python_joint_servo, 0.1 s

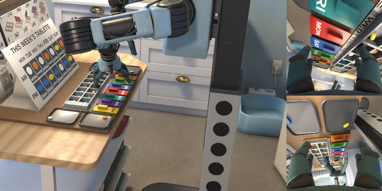R joints 54 75 -68 126 -80 71 45, 344 -188 890, -13 44 -89, -99 -2 14, 112, tips 18 -66 131, 19 66 131, -19 66 131, -19 -66 131. L joints 82 32 -111 122 -115 47 120, 328 -32 833, 4 -45 -89, 93 35 -14, 112, tips 18 66 131, 19 -66 131, -19 -66 131, -19 66 131. Torso joints 682. Base. Camera -84 1421 1492, 17 -88 -43, -98 -21 3
right.servo_j([0.950, 1.315, -1.192, 2.193, -1.405, 1.236, 0.783])
right.gripper.move(0.112)
right.move_thumb(0.018, -0.066, 0.131)
right.move_index(0.019, 0.066, 0.131)
right.move_middle(-0.019, 0.066, 0.131)
right.move_ring(-0.019, -0.066, 0.131)
left.servo_j([1.438, 0.554, -1.929, 2.131, -2.006, 0.817, 2.091])
left.gripper.move(0.112)
left.move_thumb(0.018, 0.066, 0.131)
left.move_index(0.019, -0.066, 0.131)
left.move_middle(-0.019, -0.066, 0.131)
left.move_ring(-0.019, 0.066, 0.131)
torso.move(0.682)
base.move(0.000, 0.000, 0.000)

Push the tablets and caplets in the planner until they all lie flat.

right.move_thumb(0.019, -0.066, 0.132)
left.servo_j([1.456, 0.561, -1.912, 2.149, -1.983, 0.834, 2.094])
left.move_thumb(0.019, 0.066, 0.131)
